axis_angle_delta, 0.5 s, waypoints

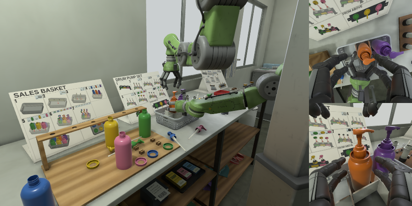R 559 138 940, 97 9 -24, 9 -100 0, 69, tips 18 -42 146, 18 42 146, -18 42 146, -18 -43 147. L 579 161 1054, 0 -1 -100, 24 -97 1, 62, tips 18 39 147, 18 -39 146, -18 -39 147, -18 39 147. Base. Camera -374 493 1276, 92 -22 -31, -23 -97 0

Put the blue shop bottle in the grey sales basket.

right position: -3.5 -0.3 0.9; rotation: -0.15 -0.45 -0.88 0.1; gripper: 6.9; thumb: 0.0 0.0 0.0; index: 0.0 0.1 0.0; middle: 0.0 0.0 0.0; ring: 0.0 0.0 0.0
left position: -2.9 14.4 0.7; rotation: 0.01 0.01 1.00 10.1; gripper: 6.3; thumb: 0.0 0.0 0.0; index: 0.0 0.0 0.0; middle: 0.0 -0.1 0.0; ring: 0.0 0.0 0.0
base: 0.0 0.0 0.0
